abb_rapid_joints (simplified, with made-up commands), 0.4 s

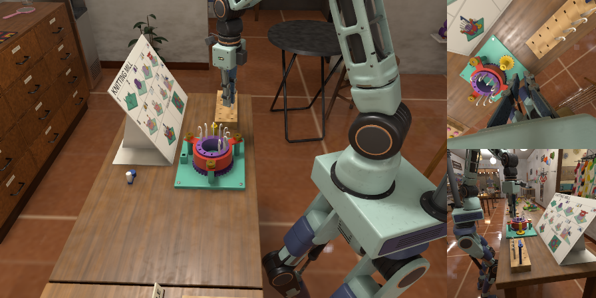R joints 52 21 -15 104 7 56 -22, 234 -416 1026, 0 1 -100, -74 -68 0, 14. Torso joints 378. Base. Camera 532 463 1573, -24 -74 -63, -95 30 0
MoveAbsJ [51.6,21.1,-15.1,104.2,6.6,56.0,-22.2], v10, fine, tool0;
g_MoveTo 14.0;
Set_torso [378.0];
Set_base [0.0,0.0,0.0];

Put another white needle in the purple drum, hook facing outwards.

MoveAbsJ [65.8,33.3,-10.9,88.1,6.6,59.3,-52.5], v300, fine, tool0;
